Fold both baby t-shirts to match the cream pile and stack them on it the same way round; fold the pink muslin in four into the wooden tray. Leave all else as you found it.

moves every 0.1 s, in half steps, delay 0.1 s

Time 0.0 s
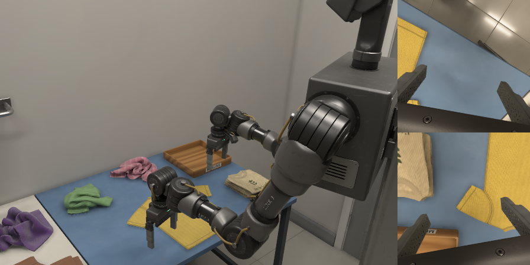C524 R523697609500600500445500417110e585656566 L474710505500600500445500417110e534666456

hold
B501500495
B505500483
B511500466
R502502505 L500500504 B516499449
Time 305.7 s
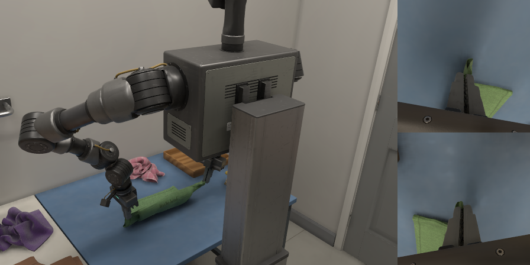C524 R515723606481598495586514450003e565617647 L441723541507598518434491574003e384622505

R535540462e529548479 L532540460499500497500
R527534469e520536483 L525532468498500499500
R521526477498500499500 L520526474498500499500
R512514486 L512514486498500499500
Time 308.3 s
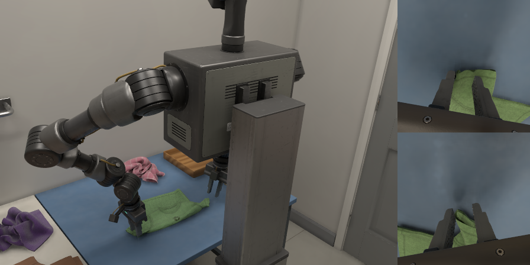C524 R520727598483598494583511445028e568624644 L448728534509598515433494574028e387627504

R498468504498522495500 L501470507495498502500
R496484500497524494500e479490505 L499484511495498502500
R489494499497526494500e471496499 L502494514495496502500
R480502494497530494500 L505500525495496502500
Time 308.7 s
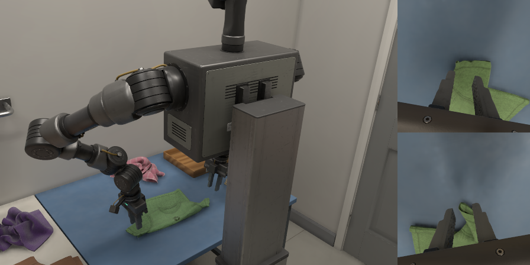C524 R520721599486599495573507432028e564622645 L448722536507599512432496573028e387625510

R472504492497532494500 L509502531495496502500
R465504489497534494500 L513504540495494502500e522500558
R461502489497536494500 L514504548495494502500e525500560
R457504487497536492500 L514502552495494502500e528498559
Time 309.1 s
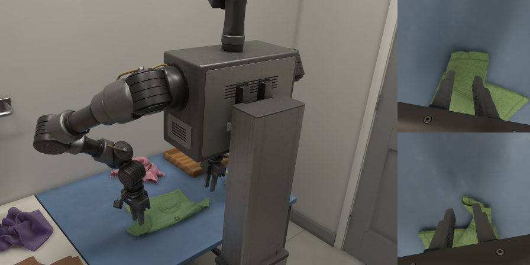C524 R514722597490599496556502417028e556624643 L450723543506599509429498571028e392625521

R455504486499536493500 L515502553496494500500e529500553
R455502483498534495500 L516504551496494500500e530500551
R456502484498534495500 L515504548495494502500
R460504486498530495500 L515502546496494503500
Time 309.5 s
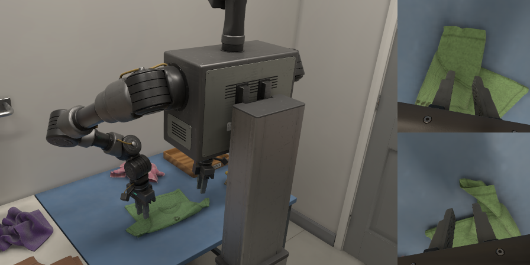C524 R505723594493600496533499406028e546627639 L453724553505600506427500568028e398625531

R463504488500526496504 L515502541497494501504
R472502490499522497500 L510502532497496501500
R478500491499518497500 L508500524
R487500495 L504500513
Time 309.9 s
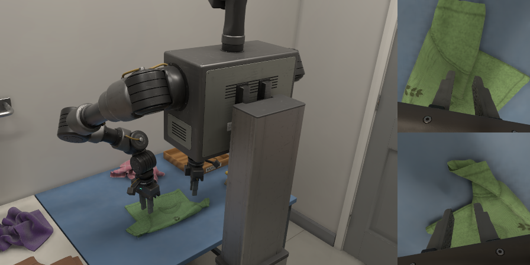C524 R498723592495600497516497401032e540629635 L455724561504600504424501565028e402625537

hold
R500500500 L500500500
hold
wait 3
R495510488497508496500 L506510505496500498500
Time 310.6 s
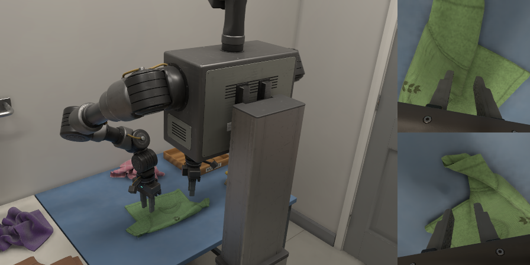C524 R497723592496600497513497401032e539629635 L455724562504600504424501565032e403625538

R490522477496516495500 L514520512491502495500
R489530469494520495500 L518526514489504494500
R491532473494520495500 L516526513491504495500
R497530480496514495500 L512526508
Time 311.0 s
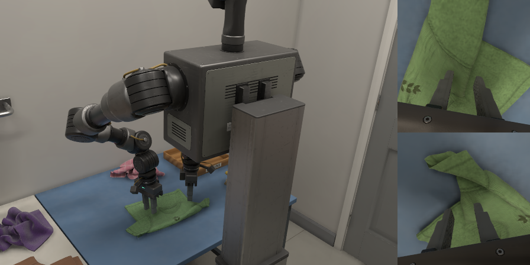C524 R495729587499600493501493400032e537633630 L458729564507600497426507567032e407627541

R501526489498510499500e496514487 L508526506
R503520495500506500500 L504522502
R500516496500504500495 L502516501500500500495
R500510496 L503508499
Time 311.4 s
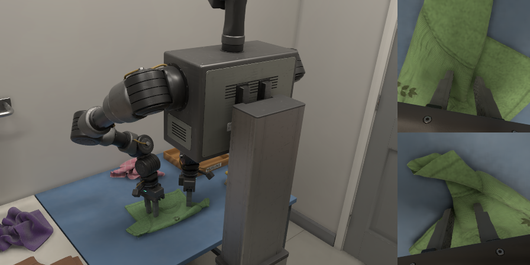C524 R495733585499600492496492400032e536636628 L459733565507600497426508567032e410630541

R500504496500500500490 L504504497500500500490
R499500493 L505500496
R499498493502500501494 L505500494500500500494
R499498493 L505500494
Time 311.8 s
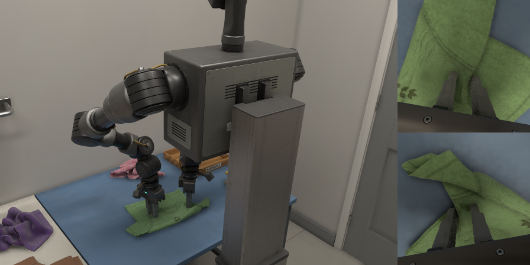C524 R495734584499600493496493400016e536637627 L460734565507600497426508567016e410631541

R500500496500500500495 L505500496500500500495
R501502494 L505500496
R501500494500500500497 L505500496500500500497
R501500494 L505500496
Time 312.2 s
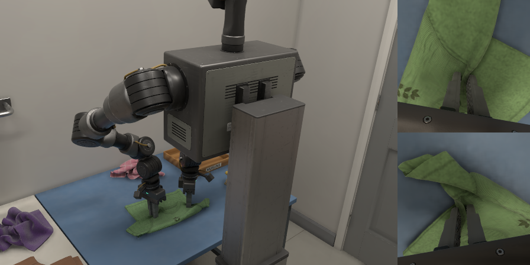C524 R495734583499600493496493400006e535637626 L461734564507600497426508567006e410631540

R501500494500500500495 L505500496500500500495
hold
R500500496 L504500497
R499500497
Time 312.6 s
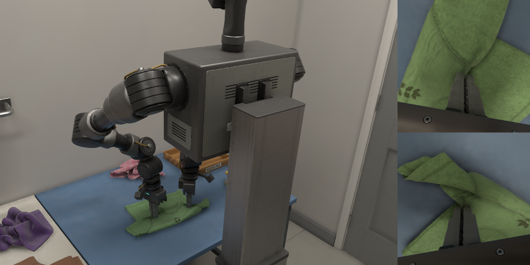C524 R495734582499600493496493400002e535637626 L462734563507600497426508567002e410632540

hold
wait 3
R501490498500496500500 L501490498502502501500e499492506
R502480496501490503500 L505480496504504502500e495486506
R505472496501486503500 L505472494505504503500e491484504
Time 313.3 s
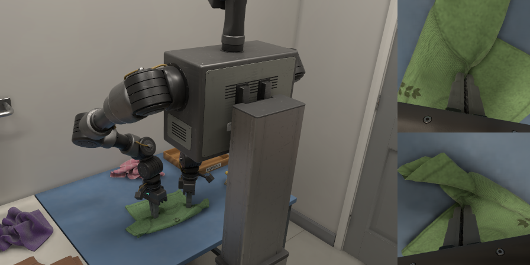C524 R495732581499600493498493400002e535636626 L462732563507600497427507568002e410630541

R505470496501484503500 L507470490505504503500
R504472497502486501500 L506472492504504502500
R504476497502488501500 L505476496503504499500
L503486499
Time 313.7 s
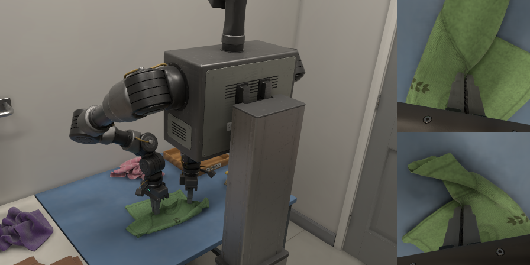C524 R496727581498600494508494400002e534633628 L463727561506600500428504570002e408628541

hold
L501500498
hold
hold
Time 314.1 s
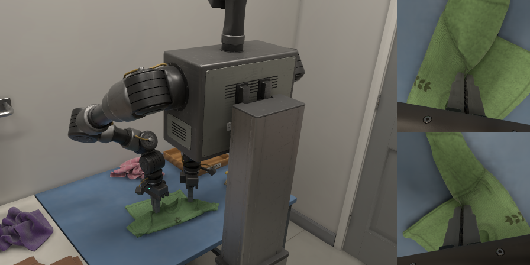C524 R496726581498600494509494401002e534633629 L464726561506600501429504570002e408627541

hold
hold
R502486488502494501500 L503488490502504501500
R505474478503488504500 L505474478504506502500
R508462468503482506500 L508462466504508502500
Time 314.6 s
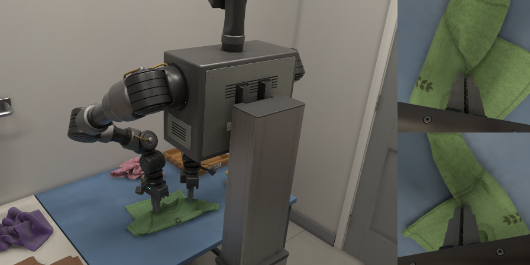C524 R496723579497600494513495401002e533633628 L464723559506600502430503572002e407627541

R508458466503480506500e474484498 L508458463504510502500
R507452470504480505500e457468500 L505454469504512502500
R502448479503480504500e449452503 L501450476504512502500
R495444493502478501500e451440508 L494444490503510499500
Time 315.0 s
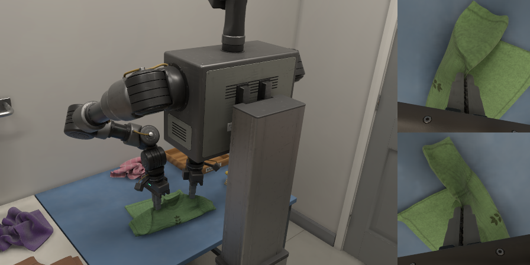C524 R498714573494600496527498404002e526627629 L465714553505600504436500577002e404623541

R488438505502478501500e450422515 L485438503501510498500
R479428519502478501500e459416522 L477430518500512500500
R475424527501478503500e474416525 L471424526500512500500
R470422532501478503500e483418525 L468422531502512501500
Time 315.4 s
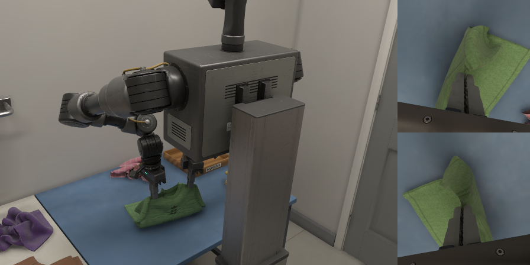C524 R494700576493600496541500409002e518611632 L461700555506600505442500581002e400611544

R470428532499480502500e483408520 L468428531500510500500
R475440527500484500500e485418515 L476440526501510498500
R480454521500488500500 L478454520
R488474510500492500500 L487474511500504500500
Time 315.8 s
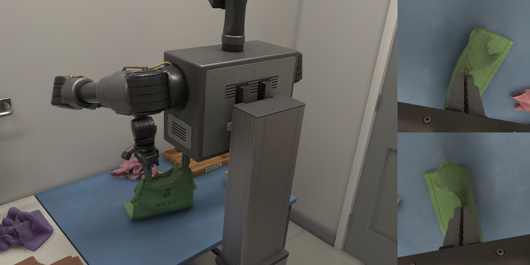C524 R489688581493600496551500414002e516596636 L456688561507600505447500585002e395599544

hold
hold
hold
hold
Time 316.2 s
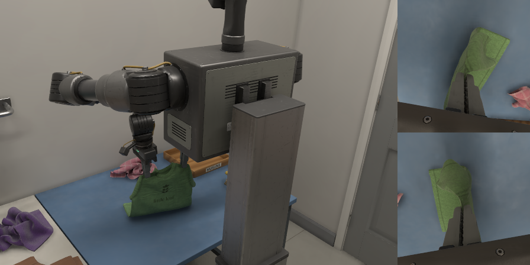C524 R488686582493600496553500415002e515594636 L455686561507600505448500585002e395598544

R500500500
hold
hold
hold
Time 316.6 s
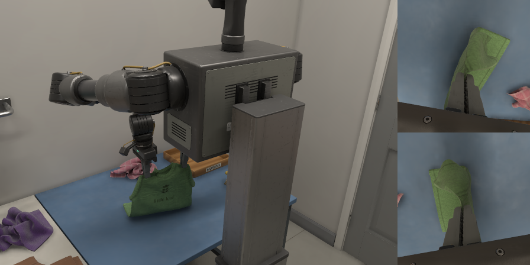C524 R488686582493600496553500415002e516594636 L455687561507600505448500585002e395598544

hold
hold
hold
hold
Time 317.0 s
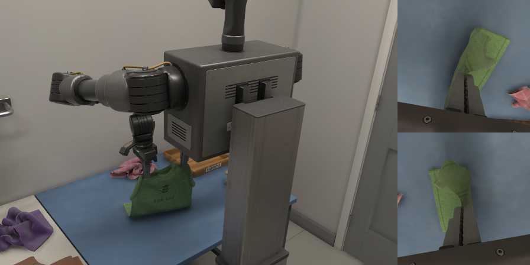C524 R488686582493600496553500415002e516594636 L455687561507600505448500585002e395598544

hold
hold
hold
R491482513502500501500 L491480513502500501500
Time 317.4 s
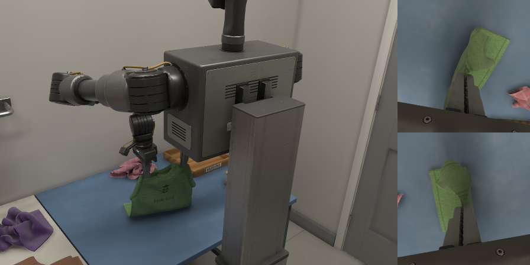C524 R488686582493600496553500415002e516594636 L455687561507600505448500585002e395598544

R480464530504500502500 L482460527504498502500e491440509
R471446543504498502500 L473440540504498502500e490412511
R467440551503498504500 L469432547504498502500e489412503
R465436554504498505500 L468428549504496502500e486428493
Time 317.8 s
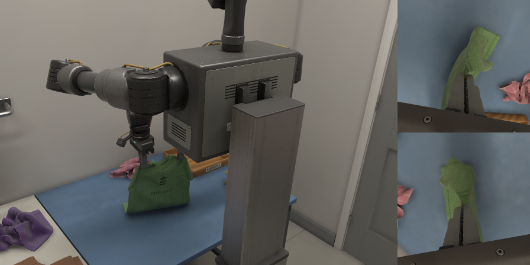C524 R483677589491600498553503415002e518585639 L450676568506600507447497585002e393584546

R462434557504496505500 L467426551505494503500e489432490
R462432557505494503500 L468422549507494504500e495430493
R460426560507492504500 L468416549506492505500
R462426561509490505500 L470414550506490505500
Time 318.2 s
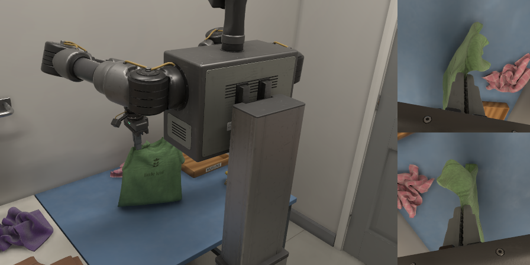C524 R475663601489599501556507418002e521572642 L444660578503599511443493582002e392570544

R463428562508488506500 L472418551508488506500e512414495
R465442559506488505500 L473432547508488506500e513420496
R470456554506492505500 L474448545506492505500e513444497
R474478545506496505500 L477472540504496505500e508478502
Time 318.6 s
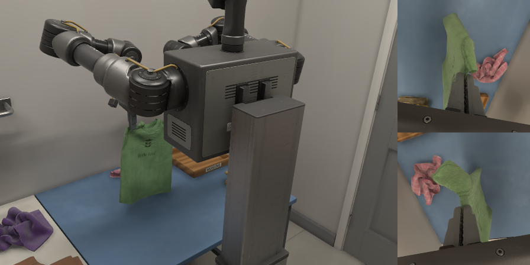C524 R469651613485599504562513422002e525563643 L438646588498599516437487577002e394556543

R476494537507498504500 L477490535507498504500e504496502
R480502530505500503500 L481498528
R486500522 L485500521505498503500
R494500511503500504500 L492500512
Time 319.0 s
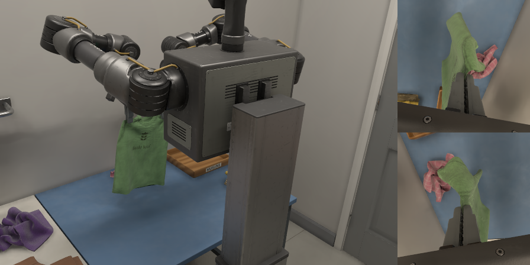C524 R465651619483598507562517423002e526563643 L434645594497598519437483576002e394555543

L500498504501500503500
L503498499
hold
hold
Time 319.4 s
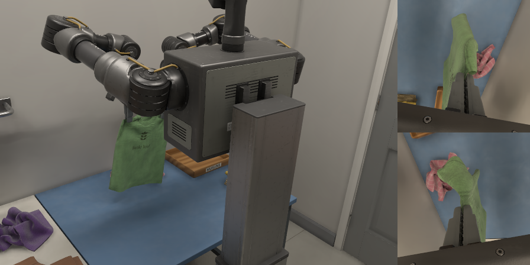C524 R465651620481598508562518423002e526563643 L434645594495598519437482576002e395555544

hold
hold
hold
hold
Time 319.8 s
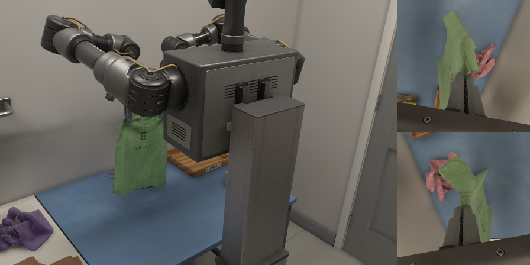C524 R464651620482598508562518423002e526563643 L434645594496598519437482576002e395555544

hold
hold
hold
hold
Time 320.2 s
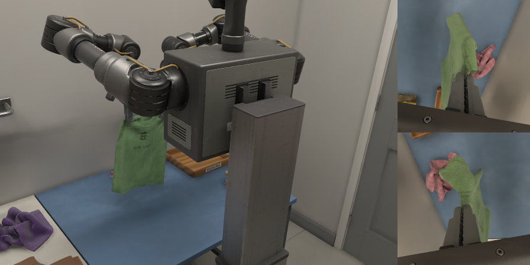C524 R464651620482598508562518423002e526563643 L434645594496598519437482576002e395555544

R500500500
hold
hold
hold
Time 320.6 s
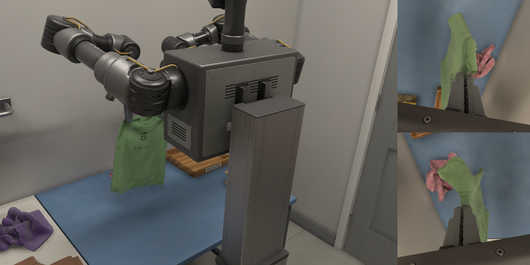C524 R464651620482598508562518423002e526563643 L434645594496598519437482576002e395555544

hold
hold
hold
hold
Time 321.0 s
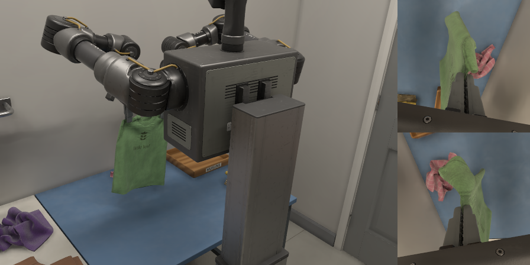C524 R464651620482598508562518423002e526563643 L434645594496598519437482576002e395555544

hold
hold
hold
hold
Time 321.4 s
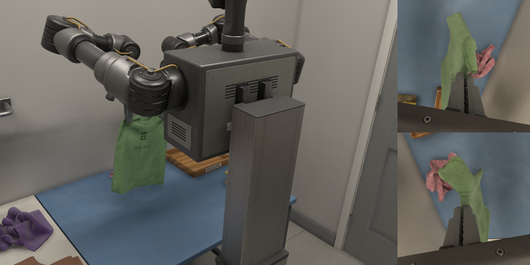C524 R464651620482598508562518423002e526563643 L434645594496598519437482576002e395555544

hold
hold
hold
hold
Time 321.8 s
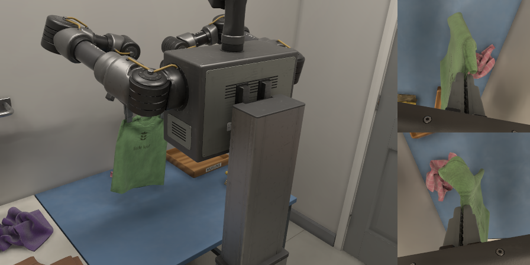C524 R464651620482598508562518423002e526563643 L434645594496598519437482576002e395555544

hold
hold
hold
hold
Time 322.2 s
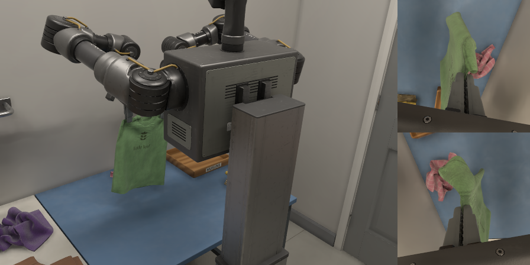C524 R464651620482598508562518423002e526563643 L434645594496598519437482576002e395555544

R496502503 L498506504
R493504505499498497500 L495514506500498500500
R491506509 L494522508
R491508509 L494526508500498500500
R492510507500498500500 L494528508500498500500
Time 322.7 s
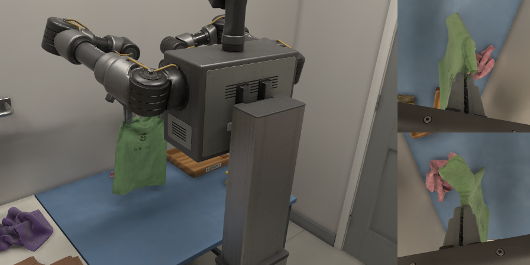C524 R463652621483598508563517424002e525564643 L433648596495598519436482575002e395558545

R494512503 L497530505500498500500
R502520496 L505536496
R511532488 L512540486
R521544477e497522501 L519546476
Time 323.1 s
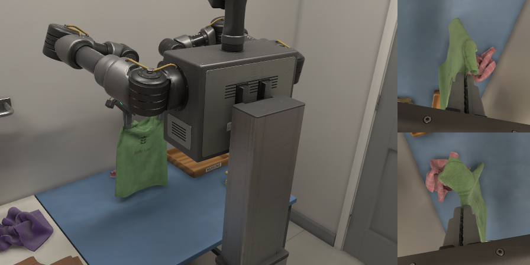C524 R462655621483598507563517424002e524567643 L433655596495598519435483574002e395564546

R525550468e496528500 L525550468
R534556457 L535556459498500499500e503536511
R541558451496498498500 L540558453497500496500e505542512
R545560447495498497500 L545560447497500496500e510546516
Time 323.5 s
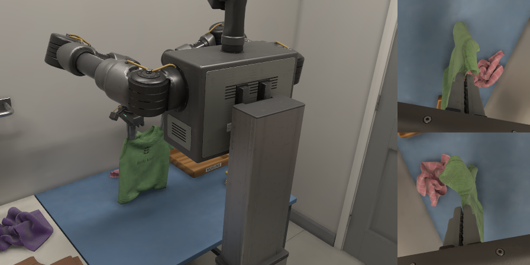C524 R468665614483598507563517424002e524574643 L439665589496598518435483574002e395572548

R549562444496500495500 L548562442496500495500
R548562442496500495500 L548562442495502497500
R546560445497498496500 L545560444495502497500
R545560447497496496500 L544560446496504498500
